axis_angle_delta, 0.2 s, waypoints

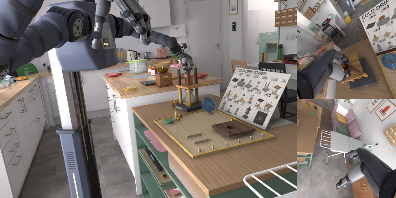R 374 -500 499, 0 0 -100, 100 0 0, 96, tips 15 -12 123, 21 106 124, 4 106 125, -13 107 122, -28 104 102. L 400 601 274, 2 2 -100, -66 -75 -3, 14, tips 15 -31 124, 24 -60 125, 7 -61 125, -10 -43 56, -22 -41 51. Base. Camera 564 -992 496, -27 93 -24, 96 25 -9

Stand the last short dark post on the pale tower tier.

right position: 0.0 0.0 0.0
left position: 0.0 0.0 -0.8; gripper: 0.0; thumb: 0.2 -1.5 -0.5; index: -0.2 0.8 -0.3; middle: -0.1 0.7 -0.2; ring: 0.0 0.1 0.0; little: 0.0 0.0 0.0
base: 0.0 0.0 0.0
